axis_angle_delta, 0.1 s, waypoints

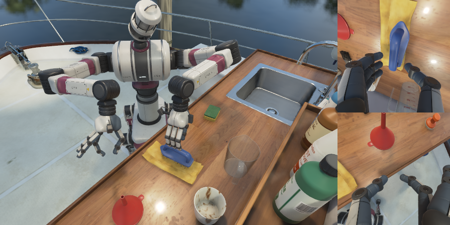R 714 -114 146, 49 -7 -87, 29 -93 24, 27, tips 0 -23 145, 23 102 129, 0 22 146, -23 103 129. L 668 159 124, 29 -3 -96, -79 56 -26, 50, tips 0 35 145, 23 -33 147, 0 -33 147, -23 -33 147. Camera 1166 85 762, -72 5 -69, 7 100 0

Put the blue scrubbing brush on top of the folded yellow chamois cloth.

right position: 0.0 0.1 -0.1; gripper: 2.7; thumb: 0.0 0.0 0.0; index: 0.0 0.0 0.0; middle: 0.0 0.0 0.0; ring: 0.0 0.0 0.0
left position: -0.8 0.1 1.6; rotation: -0.09 0.94 0.34 0.2; gripper: 5.0; thumb: 0.0 0.1 0.0; index: 0.0 0.0 0.0; middle: 0.0 0.0 0.0; ring: 0.0 0.0 0.1
